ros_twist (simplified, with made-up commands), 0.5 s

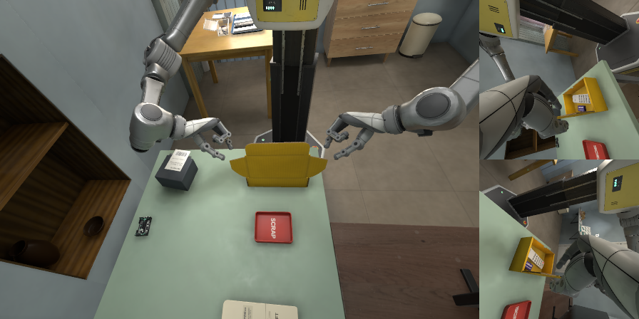R 632 -69 217, 15 63 -76, -97 24 0, 15, tips 15 28 135, 17 72 136, 7 47 81, -11 43 71. L 554 236 214, 44 -48 -76, 74 67 1, 15, tips 15 -29 134, 16 -73 135, 7 -47 80, -11 -43 71. Base. Camera 988 182 715, -53 -31 -79, -33 93 -14

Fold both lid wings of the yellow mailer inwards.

right_twist: {linear: {x: -0.002, y: 0.031, z: -0.048}, angular: {x: -0.02, y: -0.01, z: 0.02}}
right_gripper: {position: 0.015}
right_thumb: {thumb_x: 0.000, thumb_y: 0.000, thumb_z: 0.000}
right_index: {index_x: 0.000, index_y: 0.000, index_z: 0.000}
right_middle: {middle_x: 0.000, middle_y: 0.000, middle_z: 0.000}
right_ring: {ring_x: 0.000, ring_y: 0.000, ring_z: 0.000}
left_twist: {linear: {x: 0.012, y: -0.030, z: -0.043}, angular: {x: 0.00, y: 0.02, z: 0.00}}
left_gripper: {position: 0.016}
left_thumb: {thumb_x: 0.000, thumb_y: 0.000, thumb_z: 0.000}
left_index: {index_x: 0.000, index_y: 0.000, index_z: 0.000}
left_middle: {middle_x: 0.000, middle_y: 0.000, middle_z: 0.000}
left_ring: {ring_x: 0.000, ring_y: 0.000, ring_z: 0.000}
cmd_vel: {linear: {x: 0.000, y: 0.000}, angular: {z: 0.000}}
